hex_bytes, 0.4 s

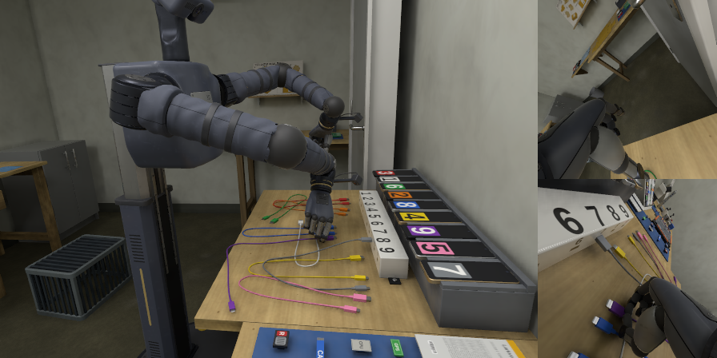R 119 434 861, -20 98 1, -5 0 -100, 0, tips 17 38 106, 19 51 108, 7 44 69, -10 41 62, -22 40 56. L 186 288 1285, -19 98 -2, 10 0 -100, 71, tips 15 12 123, 15 -104 124, 6 -43 74, -10 -40 67, -21 -39 60. Base. Camera 432, -1 28 96, 100 5 0

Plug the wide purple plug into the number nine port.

7EA7FE798800800800FF280C8207E280E7EC7E47FB8017F18017FE7F1800800800800800800800800800415800800800800800800800800800800800800800800800800800800
